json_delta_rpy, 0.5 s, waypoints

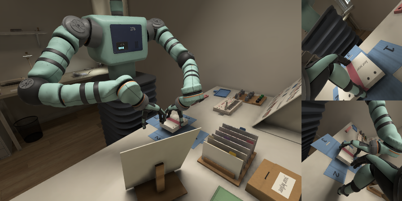R 377 -125 93, 0 0 -100, 26 97 0, 68, tips 13 -1 105, 18 79 105, 4 80 105. L 375 16 36, 0 0 -100, 100 0 0, 79, tips 12 7 104, 18 -86 105, 3 -84 106. Base. Camera 749 -455 422, -69 60 -41, 68 73 -6

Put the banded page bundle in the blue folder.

{"right": {"thumb": {"thumb_x": -0.1, "thumb_y": -0.7, "thumb_z": -0.1}, "index": {"index_x": 0.1, "index_y": 0.0, "index_z": 0.0}, "middle": {"middle_x": 0.0, "middle_y": 0.5, "middle_z": 0.0}}, "left": {"position": {"x": -0.2, "y": 2.7, "z": -10.5}, "rotation": {"roll": 3.5, "pitch": 0.2, "yaw": 0.0}, "grip": 0.79, "thumb": {"thumb_x": 0.4, "thumb_y": -25.9, "thumb_z": 2.1}, "index": {"index_x": -0.7, "index_y": 13.5, "index_z": 3.1}, "middle": {"middle_x": 0.4, "middle_y": 10.7, "middle_z": 0.1}}, "base": {"forward": 0.0, "left": 0.1, "turn_left": 0.0}}
